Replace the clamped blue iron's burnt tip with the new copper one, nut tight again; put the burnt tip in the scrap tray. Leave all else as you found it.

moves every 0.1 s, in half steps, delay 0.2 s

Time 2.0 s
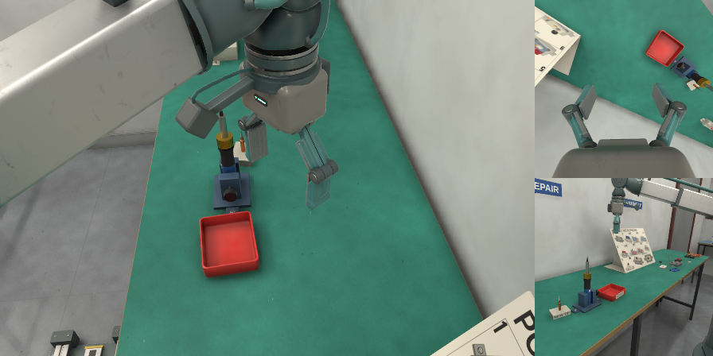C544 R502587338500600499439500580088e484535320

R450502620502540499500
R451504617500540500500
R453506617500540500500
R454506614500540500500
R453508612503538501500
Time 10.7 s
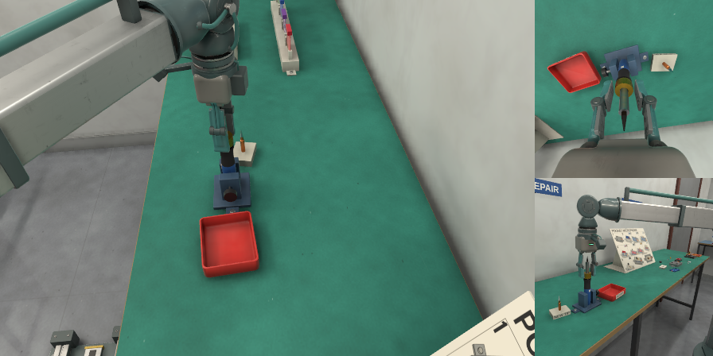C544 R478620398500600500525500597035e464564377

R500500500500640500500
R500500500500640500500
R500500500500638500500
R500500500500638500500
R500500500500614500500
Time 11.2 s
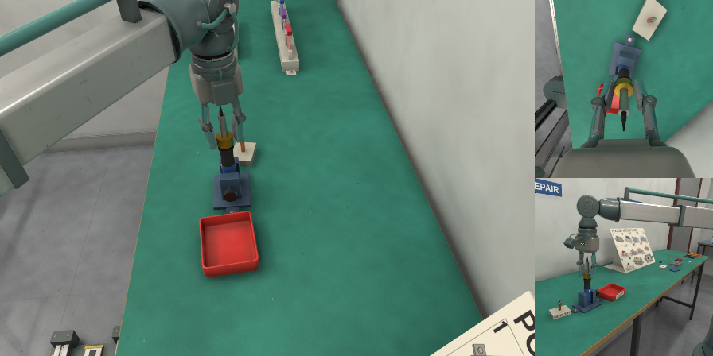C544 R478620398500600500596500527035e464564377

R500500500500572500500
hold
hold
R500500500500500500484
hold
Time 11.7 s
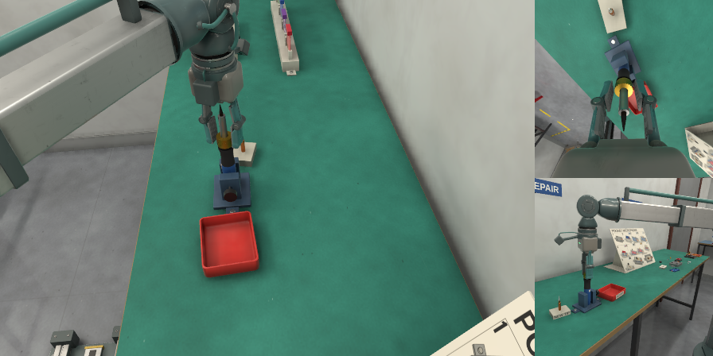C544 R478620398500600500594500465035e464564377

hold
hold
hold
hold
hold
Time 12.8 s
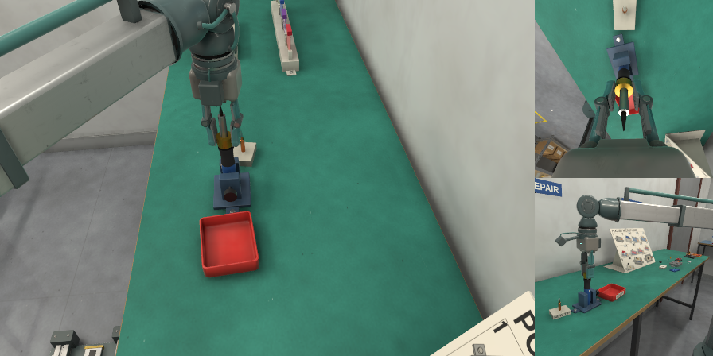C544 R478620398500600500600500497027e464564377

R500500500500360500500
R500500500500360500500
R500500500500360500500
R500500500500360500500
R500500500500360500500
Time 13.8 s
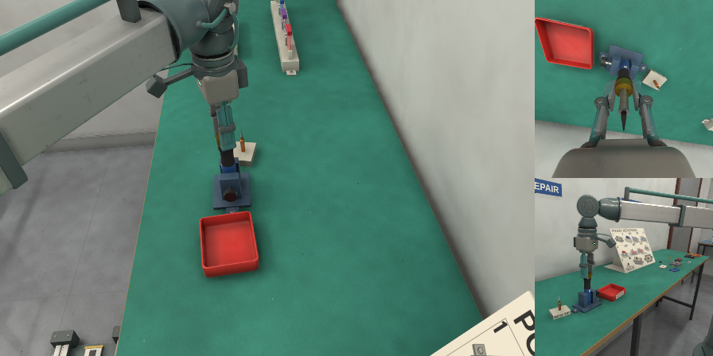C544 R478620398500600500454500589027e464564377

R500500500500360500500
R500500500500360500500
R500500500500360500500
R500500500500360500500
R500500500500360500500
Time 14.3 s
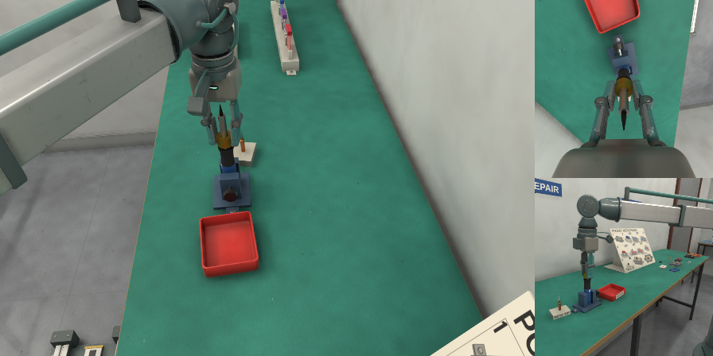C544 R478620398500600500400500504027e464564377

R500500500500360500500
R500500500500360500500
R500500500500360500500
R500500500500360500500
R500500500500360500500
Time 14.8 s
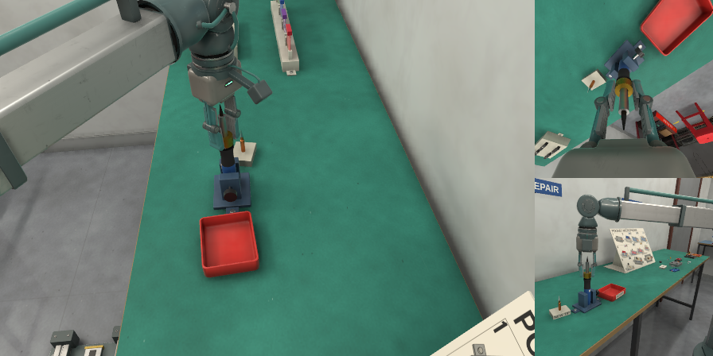C544 R478620398500600500446500416027e464563377

R500500500500360500500
R500500500500360500500
R500500500500368500510
R500500500500406500508
hold
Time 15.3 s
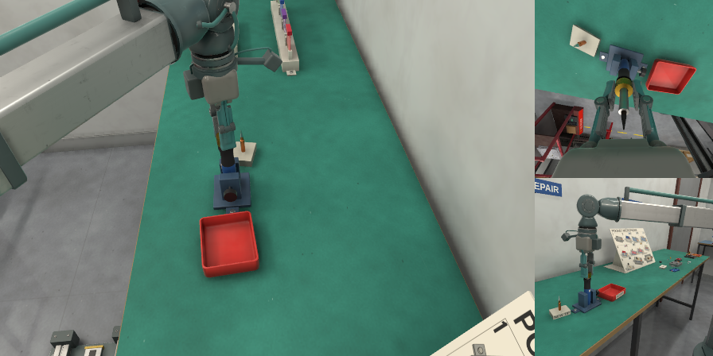C544 R478620398500600500546500411027e464563377

R500500500500484500500
hold
hold
R500500500500508500500
R500500500500546500500
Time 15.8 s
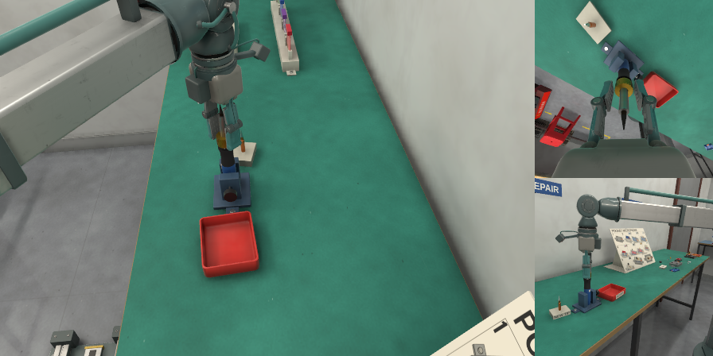C544 R478620398500600500571500429035e464563377

R500500500500590500500
R500500500500624500500
R500500500500636500500
R500500500500638500500
R500500500500640500500
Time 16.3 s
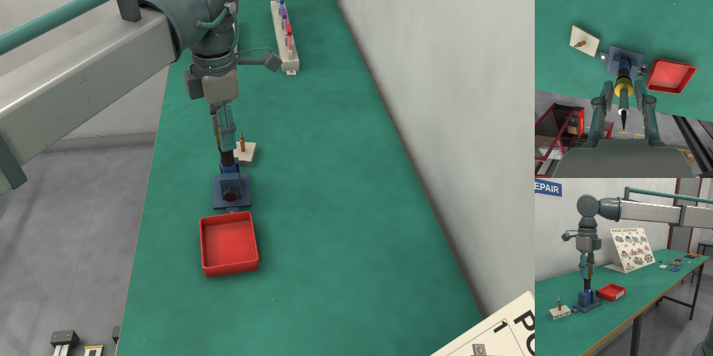C544 R478620398500600500526500403035e464563377

R500500500500640500500
R500500500500640500500
R500500500500640500500
R500500500500640500500
R500500500500640500500
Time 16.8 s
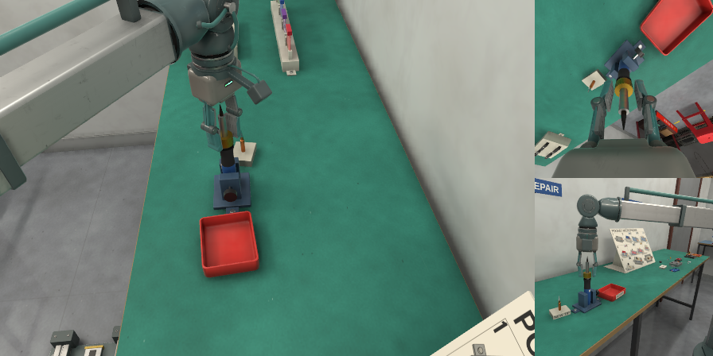C544 R478620398500600500429500429035e464563377

R500500500500640500500
R500500500500640500500
R500500500500640500500
R500500500500640500500
R500502500500640500500
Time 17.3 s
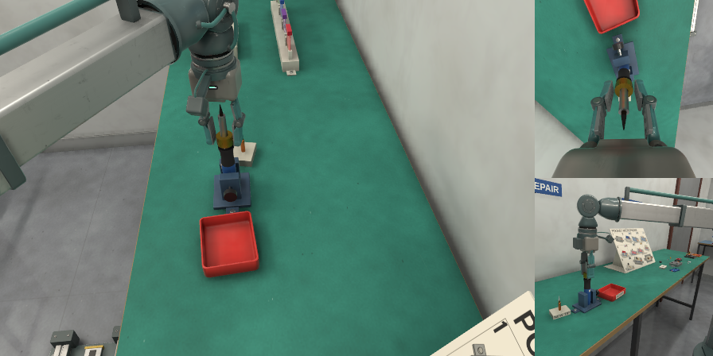C544 R478620398500600500403500526035e464563377

R500502500500638500500
R500500500500638500500
R500500500500640500500
R500500500500640500500
R500500500500640500500
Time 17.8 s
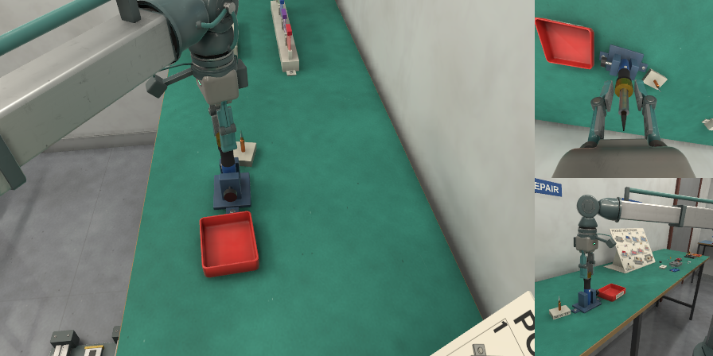C544 R478620398500600500473500596035e464564377

R500500500500640500500
R500500500502640499500
R500500500502640499500
R500500500500640500500
R500500500500640500500
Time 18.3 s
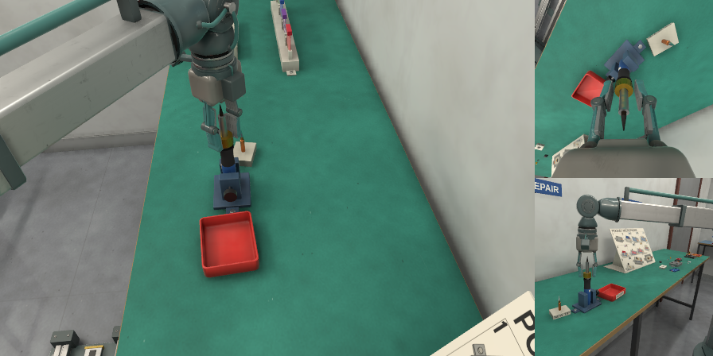C544 R478620398500600500570500571035e464564378

R500500500500640500500
R500500500500632500500
R500500500500592500500
R500500500500548500500
hold
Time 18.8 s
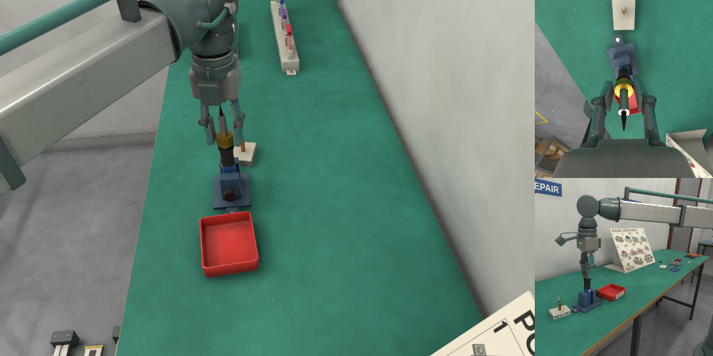C544 R478620398500600500598500478035e464564377

R500500500500504500484
hold
hold
hold
hold
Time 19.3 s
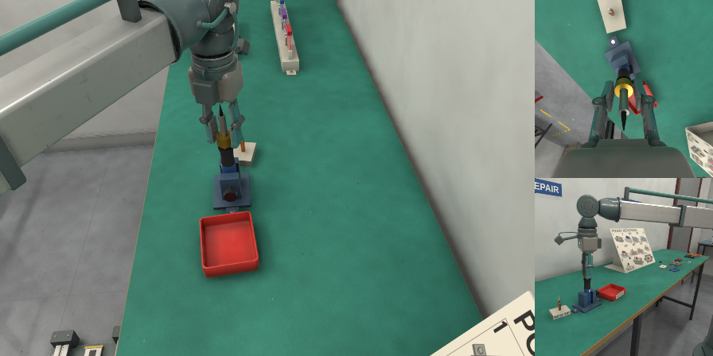C544 R478620398500600500594500465028e464564377

hold
hold
hold
R500500500500454500500
R500500500500406500500
R500500500500372500500
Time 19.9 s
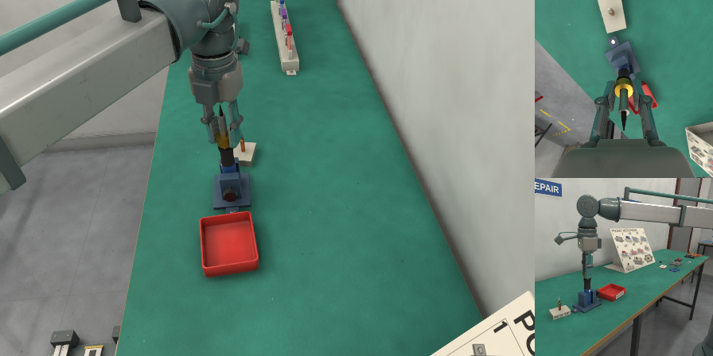C544 R478620398500600500594500466027e464564378

R500500500500364500500
R500500500500362500500
R500500500500360500500
R500500500500360500500
R500500500500360500500
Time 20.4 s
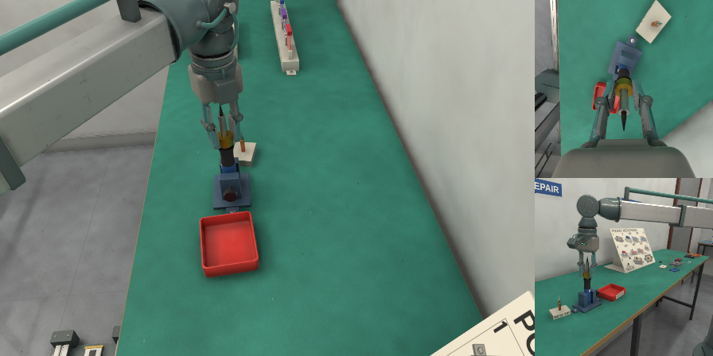C544 R478620398500600500583500556027e464564378

R500500500500360500500
R500500500500360500500
R500500500500360500500
R500500500500360500500
R500500500500360500500
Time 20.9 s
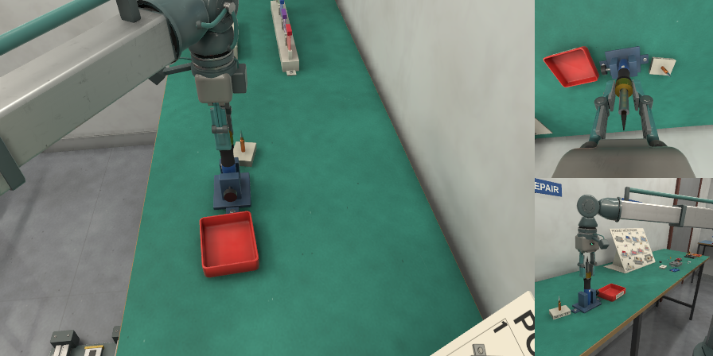C544 R478620398500600500494500600027e464563377

R500500500500360500500
R500500500500360500500
R500500500500360500500
R500500500500360500500
R500500500500360500500
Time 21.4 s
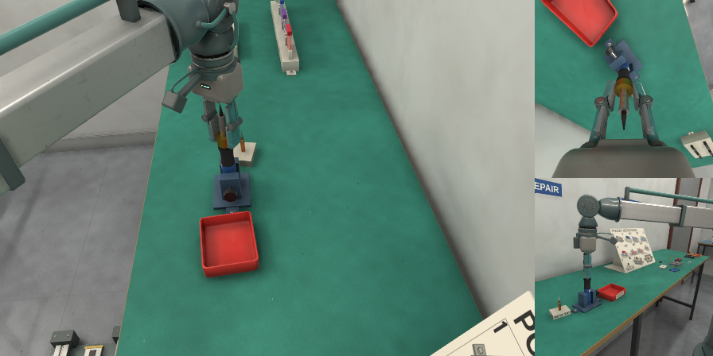C544 R478620398500600500410500544027e464563377

R500500500500360500500
R500500500500360500500
R500500500500360500500
R500500500500360500500
R500500500500360500500
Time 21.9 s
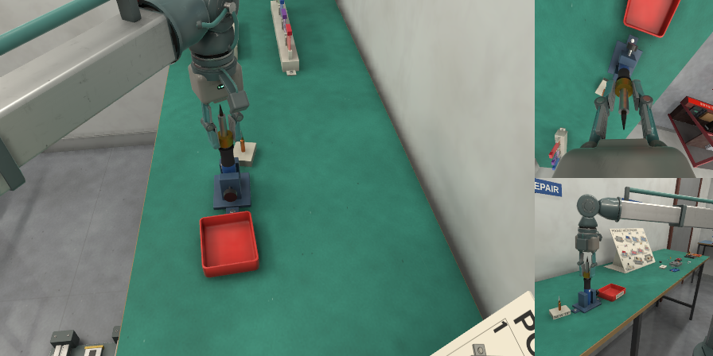C544 R478620398500600500417500445027e464563377

R500500500500360500500
R500500500500360500500
R500500500500360500500
R500500500500360500500
R500500500500368500510
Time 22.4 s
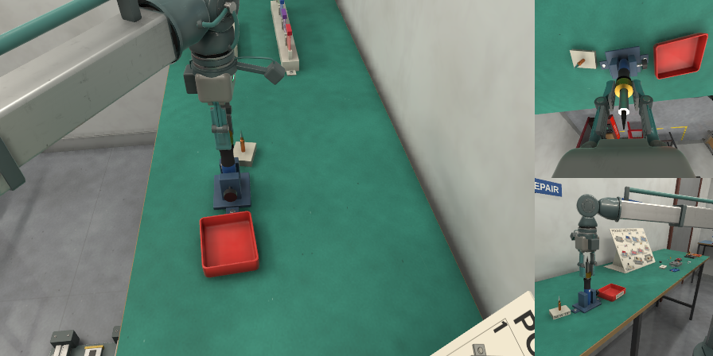C544 R478620398500600500506500400027e465563377

R500500500500406500508
hold
hold
R500500500500504500500
R500500500500546500500
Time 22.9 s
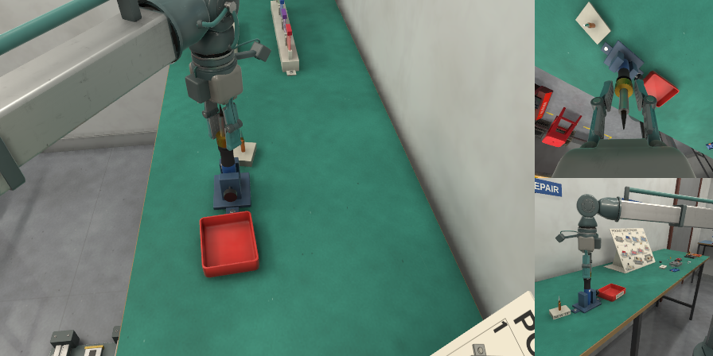C544 R478620398500600500570500429035e465563377

R500500500500590500500
R500500500500624500500
R500500500500636500500
R500500500500638500500
R500500500500640500500
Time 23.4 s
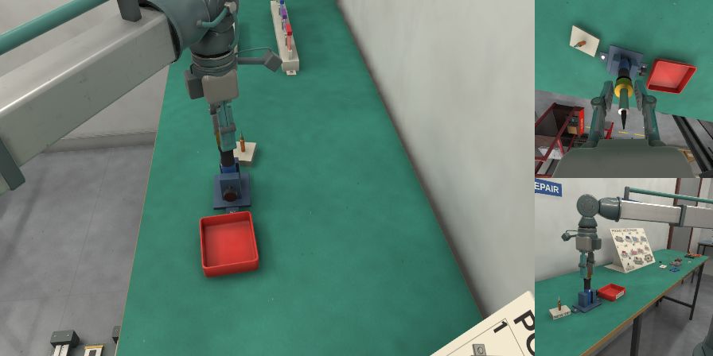C544 R478620398500600500526500403035e465563377

R500500500500640500500
R500500500500640500500
R500500500500640500500
R500500500500640500500
R500500500500640500500
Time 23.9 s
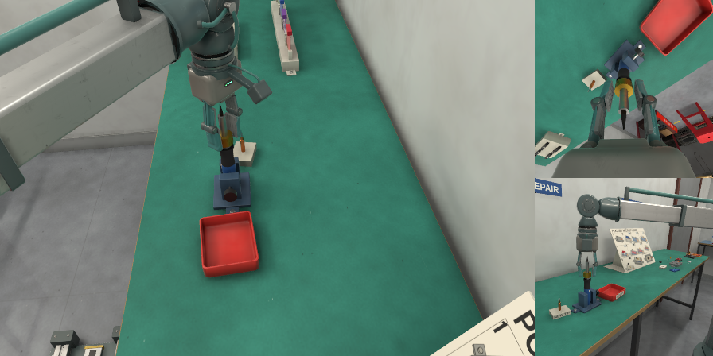C544 R478620398500600500429500429035e464563377

R500500500500640500500
R500500500500640500500
R500500500500640500500
R500500500500640500500
R500500500500638500500
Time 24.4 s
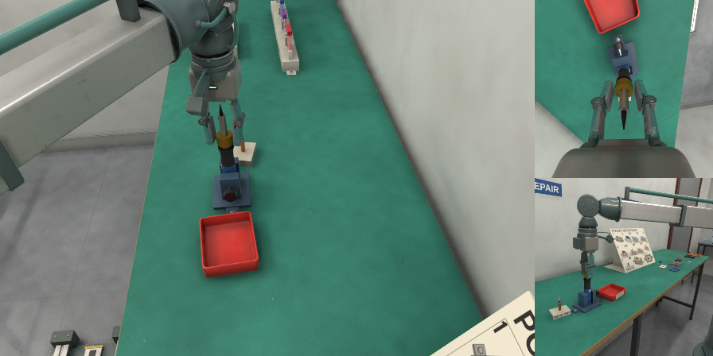C544 R478620398500600500403500526035e464563377

R500500500500638500500
R500500500501640502500
R500500500501640502500
R500500500500640500500
R500500500500640500500
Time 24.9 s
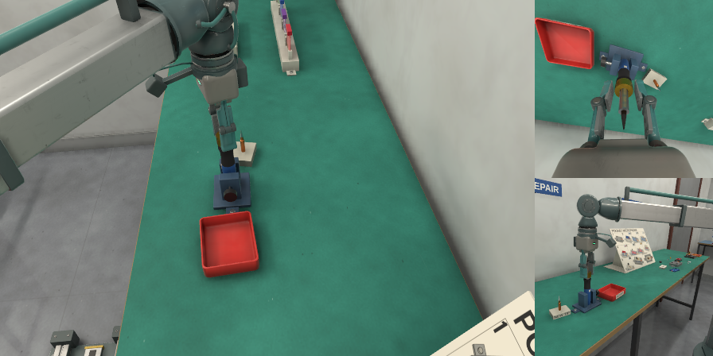C544 R478620398500600500473500596035e464563377

R500500500500640500500
R500500500500640500500
R500500500500640500500
R500500500500640500500
R500500500500640500500
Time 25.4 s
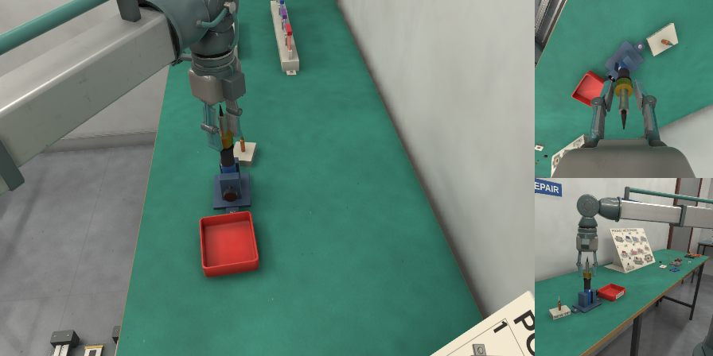C544 R478620398500600500570500571035e464563377

R500500500500640500500
R500500500500632500500
R500500500500592500500
R500500500500548500500
hold
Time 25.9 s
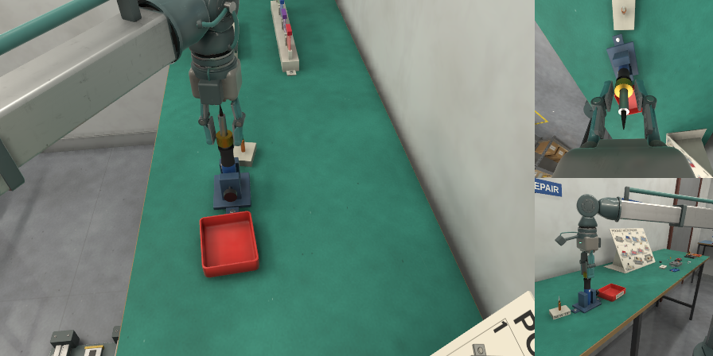C544 R478620398500600500598500478035e464563377

R500500500500504500484
hold
hold
hold
hold
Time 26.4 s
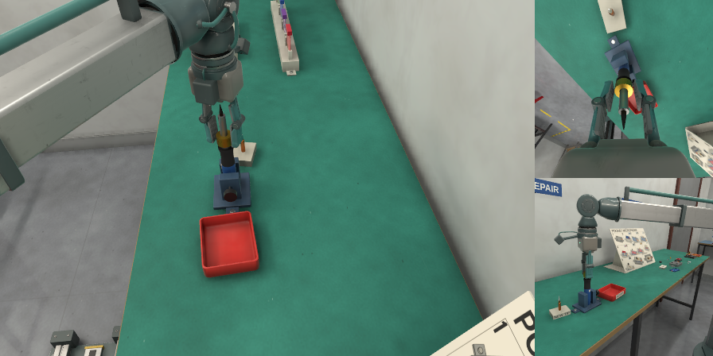C544 R478620398500600500594500465029e464563377

hold
hold
hold
R500500500500454500500
R500500500500406500500
R500500500500372500500
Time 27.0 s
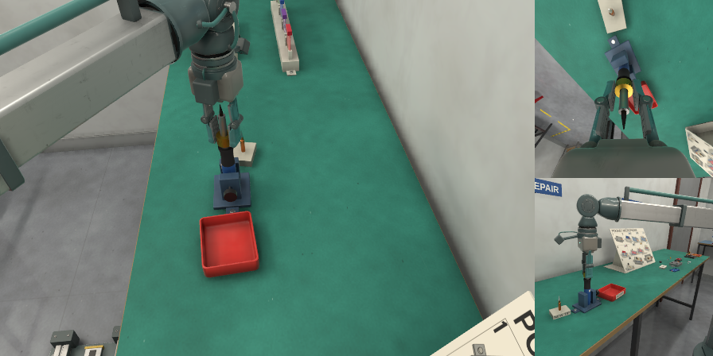C544 R478620398500600500594500466026e464563377

R500500500500364500500
R500500500500362500500
R500500500500360500500
R500500500500360500500
R500500500500360500500
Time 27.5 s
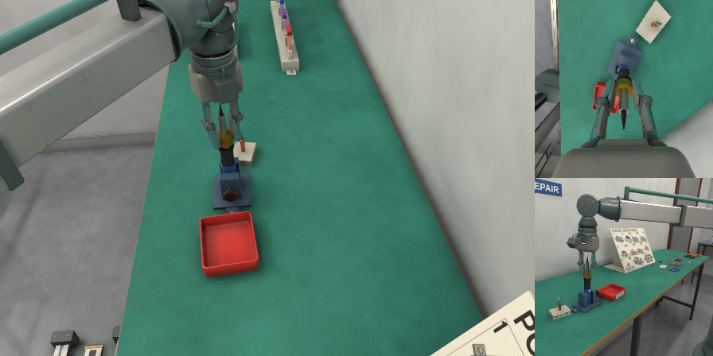C544 R478620398500600500583500556026e464563377

R500500500500360500500
R500500500500360500500
R500500500500360500500
R500500500500360500500
R500500500500360500500
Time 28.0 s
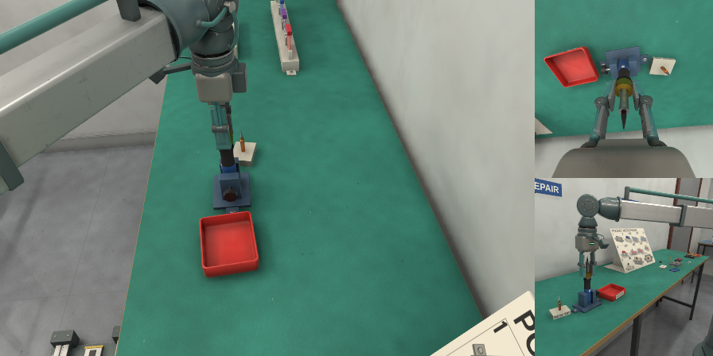C544 R478620398500600500494500600026e464563377

R500500500500360500500
R500500500500360500500
R500500500500360500500
R500500500500360500500
R500500500500360500500
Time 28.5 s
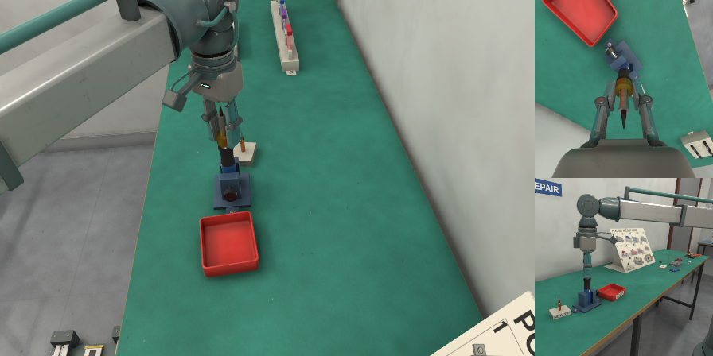C544 R478619398500600500410500544026e464563377

R500500500500360500500
R500500500500360500500
R500500500500360500500
R500500500500360500500
R500500500500360500500
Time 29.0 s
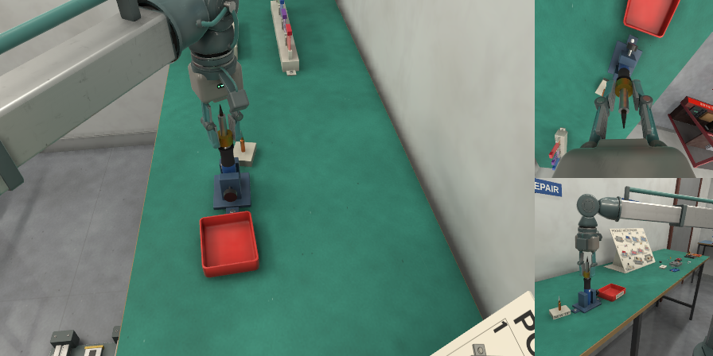C544 R478619398500600500417500445026e464563377

R500500500500360500500
R500500500500360500500
R500500500500360500500
R500500500500360500500
R500500500500368500510
